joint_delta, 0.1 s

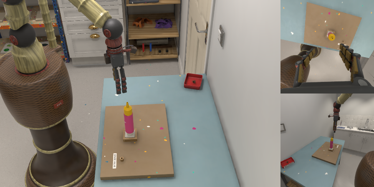R joints -11 4 37 83 0 55 133, 583 110 362, 1 0 -100, 85 -53 1, 90. Torso joints 341. Base. Camera 1429 -667 1275, -52 56 -65, 76 65 -4

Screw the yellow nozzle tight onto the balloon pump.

R500505498496502508499500 B500500500
